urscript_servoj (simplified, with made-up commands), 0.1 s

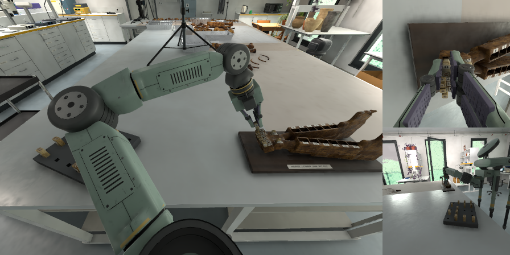R joints -46 109 71 113 55 70 -71, 620 -231 124, 0 -51 -86, 0 -86 51, 11. Torso joints 618. Base. Head -1 43. Camera 239 -1 451, 73 -1 -68, -1 -100 0
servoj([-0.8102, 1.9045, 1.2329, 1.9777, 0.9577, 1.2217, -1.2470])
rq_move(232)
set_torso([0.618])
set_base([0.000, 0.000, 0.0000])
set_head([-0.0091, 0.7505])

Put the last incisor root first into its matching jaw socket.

servoj([-0.8008, 1.9023, 1.2508, 1.9893, 0.9729, 1.2011, -1.2583])
rq_move(239)
set_base([0.000, 0.000, 0.0001])
